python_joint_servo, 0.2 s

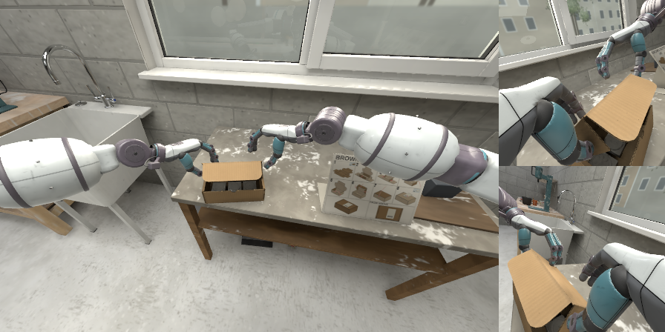R joints 97 56 -73 113 76 -38 25, 717 -80 953, 1 41 -91, 79 55 26, 68, tips 22 13 153, 30 102 155, 6 102 154. L joints 110 60 -97 108 104 -16 -4, 727 117 904, 5 -50 -87, -74 57 -37, 45, tips 22 -26 153, 30 -91 155, 6 -91 154. Torso joints 405. Base. Head -4 43. Camera 228 -7 1362, 73 -5 -68, -7 -100 0
right.servo_j([1.699, 0.985, -1.280, 1.979, 1.333, -0.655, 0.431])
right.gripper.move(0.068)
right.move_thumb(0.022, 0.013, 0.153)
right.move_index(0.030, 0.102, 0.155)
right.move_middle(0.006, 0.102, 0.154)
left.servo_j([1.912, 1.054, -1.695, 1.891, 1.820, -0.283, -0.071])
left.gripper.move(0.045)
left.move_thumb(0.022, -0.026, 0.153)
left.move_index(0.030, -0.091, 0.155)
left.move_middle(0.006, -0.091, 0.154)
torso.move(0.405)
base.move(0.000, 0.000, 0.000)
head.move(-0.070, 0.752)

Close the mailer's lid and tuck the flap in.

right.servo_j([1.813, 0.899, -1.292, 2.027, 1.197, -0.971, 0.731])
right.gripper.move(0.085)
right.move_thumb(0.021, 0.005, 0.153)
right.move_index(0.030, 0.111, 0.155)
right.move_middle(0.006, 0.111, 0.154)
left.servo_j([1.917, 1.054, -1.697, 1.892, 1.816, -0.284, -0.066])
left.gripper.move(0.042)
left.move_thumb(0.022, -0.027, 0.153)
left.move_index(0.030, -0.089, 0.154)
left.move_middle(0.006, -0.090, 0.154)
torso.move(0.404)
